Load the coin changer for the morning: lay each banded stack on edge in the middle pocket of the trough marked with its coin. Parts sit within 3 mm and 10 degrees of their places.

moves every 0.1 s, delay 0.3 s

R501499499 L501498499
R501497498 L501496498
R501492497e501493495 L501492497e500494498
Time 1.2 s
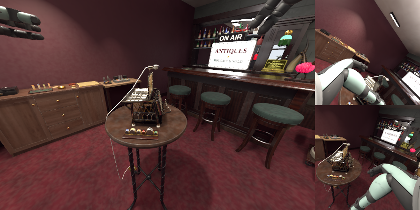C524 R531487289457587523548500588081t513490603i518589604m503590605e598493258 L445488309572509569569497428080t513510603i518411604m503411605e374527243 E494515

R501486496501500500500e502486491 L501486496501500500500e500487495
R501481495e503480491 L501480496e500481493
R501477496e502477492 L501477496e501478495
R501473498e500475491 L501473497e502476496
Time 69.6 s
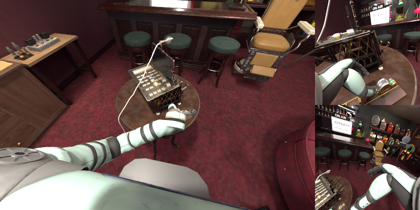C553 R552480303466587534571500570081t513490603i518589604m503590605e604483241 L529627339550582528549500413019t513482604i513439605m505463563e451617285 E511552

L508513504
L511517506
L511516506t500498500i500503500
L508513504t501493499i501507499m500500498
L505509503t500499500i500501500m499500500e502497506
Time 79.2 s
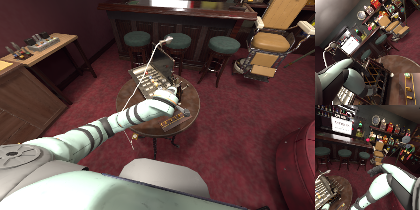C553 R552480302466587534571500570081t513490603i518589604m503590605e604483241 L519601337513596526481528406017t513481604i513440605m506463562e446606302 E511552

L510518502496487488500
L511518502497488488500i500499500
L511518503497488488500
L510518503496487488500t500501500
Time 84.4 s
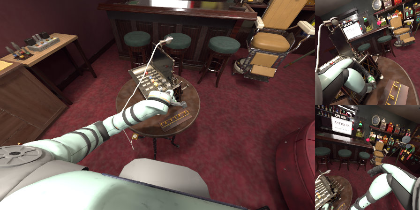C553 R552480302466587534571500570081t513490603i518589604m503590605e604483241 L520605338542590512498514401007t513475604i514447605m505462553e439608300 E511552

L473479506502517507500
L473481509503517508500
L473482512503516507500
L473484515502516507500t502490497m500500499
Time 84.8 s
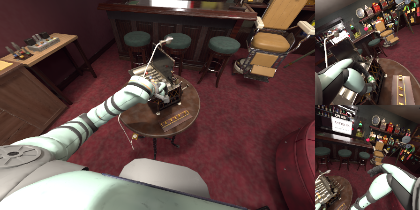C553 R552480303466587534571500570081t513490603i518589604m503590605e604483241 L508595338534594505472515405007t513475604i514447605m505462553e427601305 E511552

L474485517502517507500
L474486518503517507500
L473488520503516507500e486487501
L473488523503516507500e491488502
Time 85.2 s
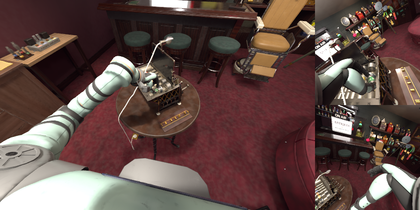C553 R552480302466587534571500570081t513490603i518589604m503590605e604483241 L496588344524597502447514416007t513474604i514447605m506462553e414591308 E511552

L473489528503516507500
L474492535503515507500
L477495542502513506500
L484500546502510505500e517491515
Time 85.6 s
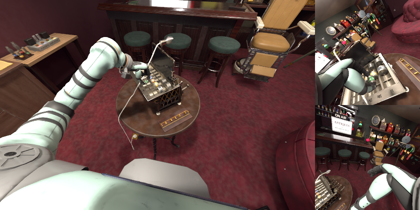C553 R552480302466587534571500570081t513490603i518589604m503590605e604483241 L484583354514599501427511433007t514474604i514447605m506462552e408584309 E511552

L492506545502507504500e524495516
L507514537502504503500e529500514
L521520527502502502500
L526522517
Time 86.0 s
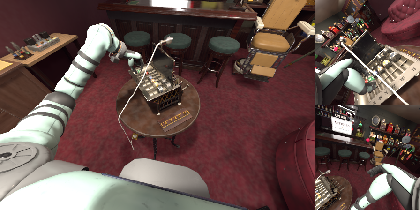C553 R552480302466587534571500570081t513490603i518589604m503590605e604483241 L475583373507600501415506448007t514474604i514447605m506462552e410578314 E511552

L525521510
L516517504
L506512500
L500506499
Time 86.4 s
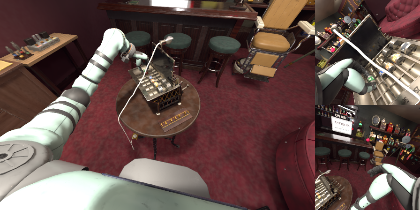C553 R552480302466587534571500570081t513490603i518589604m503590605e604483240 L483592385505600502413505451007t514474604i514446605m506462552e422579318 E511552

hold
hold
hold
hold
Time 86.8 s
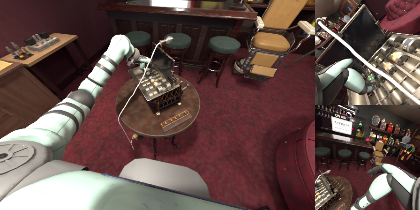C553 R552479302466587534571500570081t513490603i518589604m503590605e604483240 L485597386505600502413505450007t514474604i514447605m506462552e426581318 E511552

hold
hold
L501498498
hold
hold
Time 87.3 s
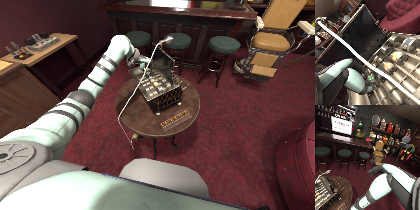C553 R552480302466587534571500570081t513490603i518589604m503590605e604483240 L485597386505600503413505450007t514474604i514447605m506462552e426581318 E511552

hold
L500502499501500499500
L500505499501500498500
L500505499
L500505499
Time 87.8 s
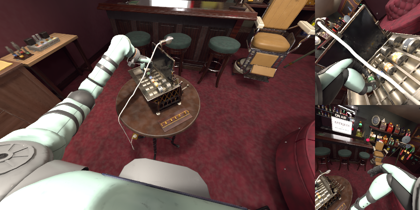C553 R552480302466587534571500570081t513490603i518589604m503590605e604483240 L486596386505600503413505450007t514474604i514447605m506462552e426581318 E511552

L500504499
L500504499
hold
L501501499500500500500
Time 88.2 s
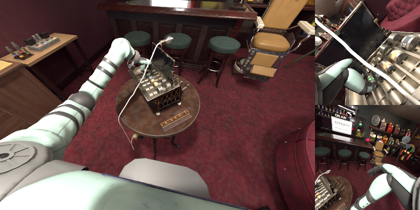C553 R552480302466587534571500570081t513490603i518589604m503590605e604483241 L486599386506600503414507450007t514475604i514447605m506462552e426583317 E511552

hold
hold
L500498499
L499495499
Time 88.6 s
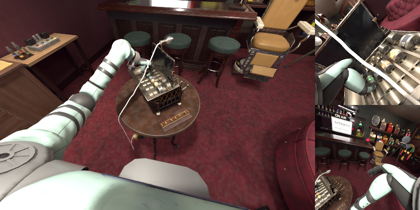C553 R552480302466587535571500570081t513490603i518589604m503590605e604483241 L486600386507600504414508450008t514475604i514447605m506462552e426584317 E511552

L499494499
L499495498
hold
hold
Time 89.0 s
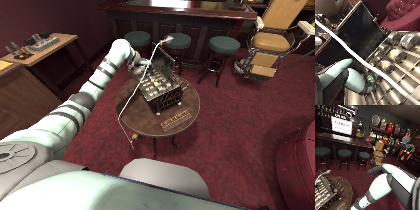C553 R552480302466587534571500570081t513490603i518589604m503590605e604483241 L486599386507600504414507450008t514475604i514447605m506462552e426583317 E511552

L499498498
hold
hold
L500499499
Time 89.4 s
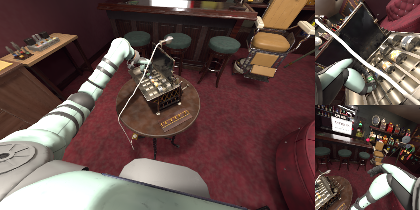C553 R552480302466587534571500570081t513490603i518589604m503590605e604483240 L486599385507600504414507450008t514475604i514447605m506462552e425583317 E511552

L500500499
L499502499
L499504499
L500502498
L500501498
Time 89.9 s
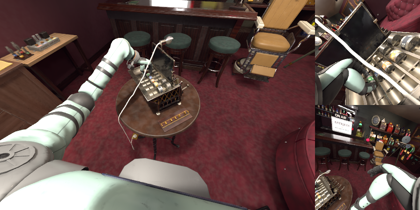C553 R552480302466587534571500570081t513490603i518589604m503590605e604483240 L486599385507600504414507450008t514475604i514447605m506462552e425583317 E511552

hold
hold
L500500499t500495499i500505499
L500498499t500499500i500499500
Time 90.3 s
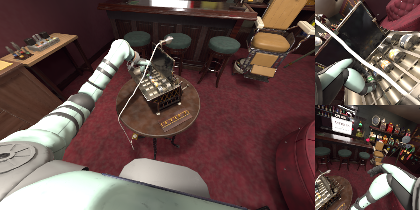C553 R552480302466587535571500570081t513490603i518589604m503590605e604483241 L486600386507600504414508450007t514475604i514447605m506462552e425584317 E511552

L499491499t500501500
L497482498t500502500i500499500
L490473494t500502500i500498500
L481468488t500503500i500497500
L475468478t500503500i500497500m500501504
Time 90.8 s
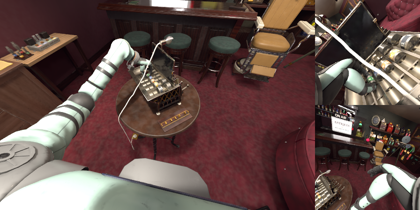C553 R552480302466587534571500570081t513490603i518589604m503590605e604483241 L485599385507600504414508450009t514476604i513445605m506462552e425583317 E511552

L476472467500499500500i500497500m500502506e470496489
L490481457501498500500t499502500m500501507e474503486
L507491451502498500500t499502500i499498500m500500505e481506487
L522499451503496501500m500499504e489507490
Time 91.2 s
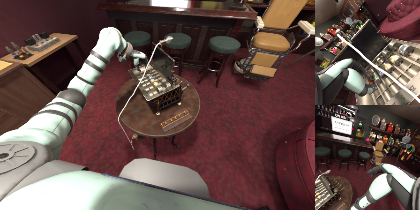C553 R552480302466587534571500570081t513490603i518589604m503590605e604483240 L478586380507600504414508450013t513479604i513443605m506463553e417579317 E511552

L531503454504493502500t500503500i500497500e499507496
L538507459507491503500e512508502
L543511464509489503500t500503500i500498500e524510507
L545512468510487502500t500503500i500497500e533509510
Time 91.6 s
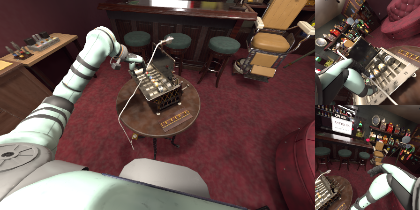C553 R552480302466587534571500570081t513490603i518589604m503590605e605483241 L480582361505599509416509447016t513481604i513440605m506464560e409581311 E511552

L544514469510487502500t500503500m500500501e541511510
L542516467510489502500t500504500i500496500e547514507
L539518466509490502500i500498500e549518501
L535520466507492501500t500505500i500495500
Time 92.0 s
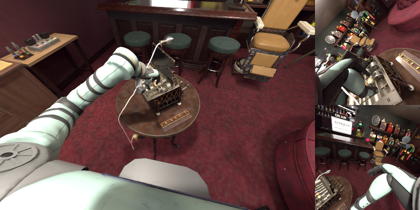C553 R552480302466587534571500570081t513490603i518589604m503590605e604483241 L497587346498598522426514434021t513484604i513437605m506463562e417585314 E511552

L530521468505494501500t500502500i500498500
L521517474503496501500t500504500i500496500
L513511483502498500500
L505506491
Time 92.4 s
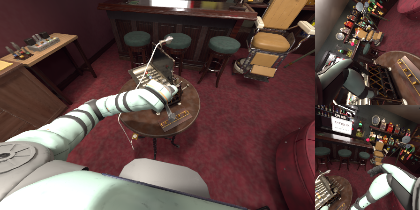C553 R552480302466587534571500570081t513490603i518589604m503590605e604483241 L514595332491593534436521426027t512488604i513433605m506463563e438592314 E511552

hold
hold
hold
hold
